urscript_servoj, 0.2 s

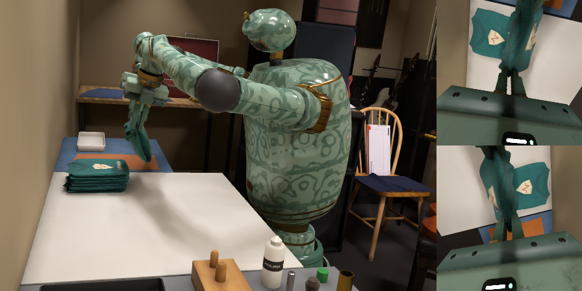R joints 119 25 -89 97 -111 99 -51, 536 -39 200, 15 20 -97, 98 5 17, 11. L joints 114 31 -82 103 128 -107 20, 533 79 199, 19 -17 -97, -98 -6 -18, 9. Torso joints 212. Base. Camera 596 1248 443, -24 -94 -24, -97 22 9
servoj([2.0789, 0.4310, -1.5486, 1.6893, -1.9350, 1.7195, -0.8934]) # right
rq_move(230) # right
servoj([1.9914, 0.5355, -1.4323, 1.7915, 2.2280, -1.8690, 0.3422]) # left
rq_move(234) # left
set_torso([0.212])
set_base([0.000, 0.000, 0.0000])

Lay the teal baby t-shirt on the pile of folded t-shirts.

servoj([2.0752, 0.4256, -1.5519, 1.6744, -1.9355, 1.7158, -0.9031]) # right
rq_move(236) # right
servoj([1.9883, 0.5306, -1.4323, 1.7790, 2.2247, -1.8696, 0.3355]) # left
rq_move(239) # left
set_base([0.000, 0.000, -0.0005])
